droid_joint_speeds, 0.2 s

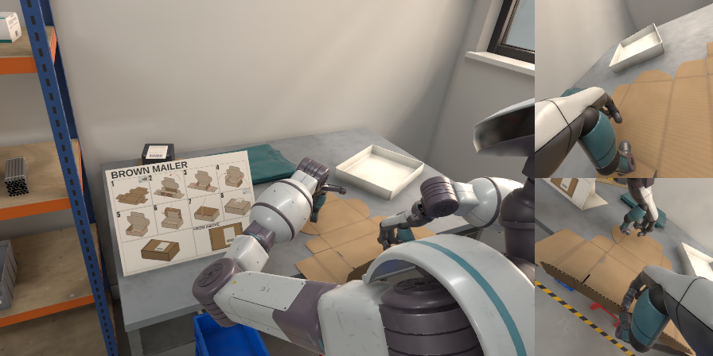R joints 78 62 -63 138 50 -86 62, 515 -185 42, -24 -3 -97, 96 13 -24, 0, tips 25 41 133, 29 62 134, 9 55 79. L joints 82 23 -57 94 44 -72 20, 791 -64 31, 0 0 -100, -80 60 0, 23, tips 24 -28 133, 25 -89 135, 9 -54 93. Torso joints 419. Base. Camera -126 542 800, 79 -35 -51, -38 -92 6

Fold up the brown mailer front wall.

[0.00, 0.01, 0.00, 0.02, 0.00, -0.01, 0.01, 1.00, 0.001, 0.014, -0.005, 0.001, -0.012, -0.007, 0.000, 0.005, -0.005, 0.00, 0.00, 0.00, 0.00, 0.00, 0.00, 0.00, 0.80, 0.000, 0.000, 0.000, 0.000, 0.000, 0.000, 0.000, 0.000, 0.000, 0.000, 0.000, 0.000, 0.00]
